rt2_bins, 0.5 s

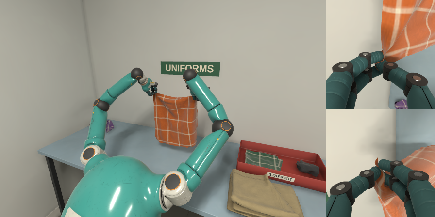R 612 -148 452, 76 2 -65, -65 -1 -76, 0, tips 0 -7 147, 12 5 148, -12 4 148. L 600 169 451, 77 2 -64, -64 -1 -77, 0, tips 0 0 145, 12 -4 147, -12 -2 147. Base. Camera -417 -470 735, 83 46 -32, 48 -88 -3

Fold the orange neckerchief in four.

0 128 123 128 128 128 128 255 128 128 128 128 128 128 128 128 128 128 132 128 128 128 128 255 128 128 128 128 128 128 128 128 128 128 128 128
